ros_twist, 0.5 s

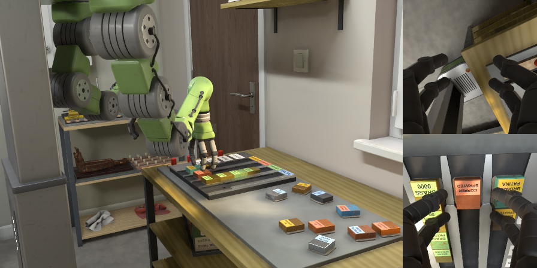R 440 134 75, 1 1 -100, 9 100 1, 57, tips 19 -36 146, 18 37 147, -18 37 147, -18 -37 147. L 358 445 132, 0 0 -100, 84 -54 0, 58, tips 18 38 147, 18 -37 147, -18 -37 147, -18 36 147. Base. Camera -228 -1062 498, 47 85 -23, 87 -49 -4

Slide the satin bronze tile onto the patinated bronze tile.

right_twist: {linear: {x: -0.002, y: -0.268, z: -0.001}, angular: {x: 0.00, y: 0.00, z: -0.08}}
right_gripper: {position: 0.058}
right_thumb: {thumb_x: 0.000, thumb_y: 0.000, thumb_z: 0.000}
right_index: {index_x: 0.000, index_y: 0.000, index_z: 0.000}
right_middle: {middle_x: 0.000, middle_y: 0.000, middle_z: 0.000}
right_ring: {ring_x: 0.000, ring_y: 0.000, ring_z: 0.000}
left_twist: {linear: {x: 0.000, y: -0.001, z: 0.000}, angular: {x: 0.00, y: 0.00, z: 0.00}}
left_gripper: {position: 0.058}
left_thumb: {thumb_x: 0.000, thumb_y: 0.000, thumb_z: 0.000}
left_index: {index_x: 0.000, index_y: 0.000, index_z: 0.000}
left_middle: {middle_x: 0.000, middle_y: 0.000, middle_z: 0.000}
left_ring: {ring_x: 0.000, ring_y: 0.000, ring_z: 0.000}
cmd_vel: {linear: {x: 0.000, y: 0.000}, angular: {z: 0.000}}
